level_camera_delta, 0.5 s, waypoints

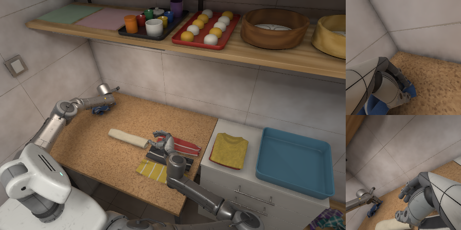R -143 816 684, -82 29 49, 52 0 86, 29, tips 15 28 134, 26 73 136, 7 73 135, -11 43 71. L -504 990 1184, 12 99 9, 59 0 -81, 13, tips 16 -35 134, 26 -62 136, 7 -66 134, -11 -43 72. Base. Camera 1806, -4 69 72, 100 5 0

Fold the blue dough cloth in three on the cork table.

R500500500500500500501t500499500i500500500m500500500r500500500 L498505503500500499487t500497500i500510499m500497501r500500500 B500500500
